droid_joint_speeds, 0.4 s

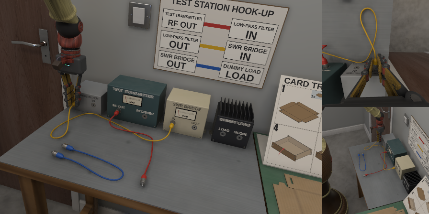R joints -15 42 27 72 0 39 5, 682 177 57, 0 0 -100, -17 98 0, 13. Torso joints 315. Camera 20 -378 495, 85 27 -46, 35 -93 11

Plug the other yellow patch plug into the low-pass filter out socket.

[0.00, 0.00, -0.01, 0.02, 0.01, -0.01, -0.02, 0.77, 0.000]
